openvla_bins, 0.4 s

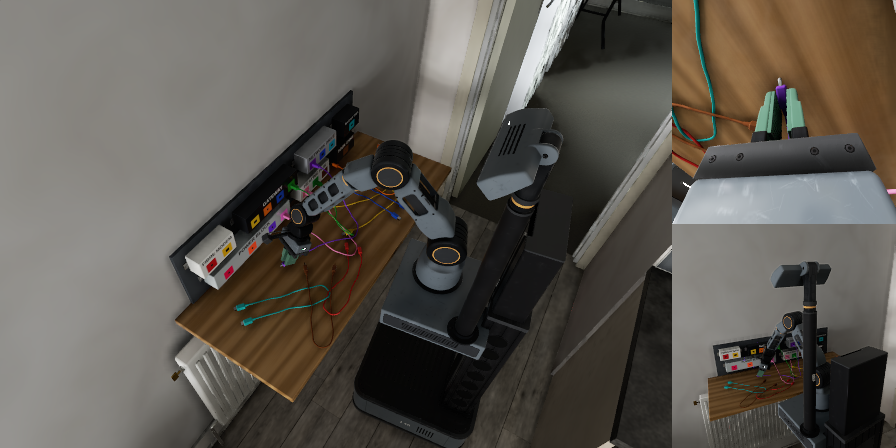R -153 113 1434, -32 77 55, -57 -62 53, 11. Base. Camera 2099, 0 -65 -76

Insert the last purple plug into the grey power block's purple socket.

142 79 80 126 157 165 0 128 128 128
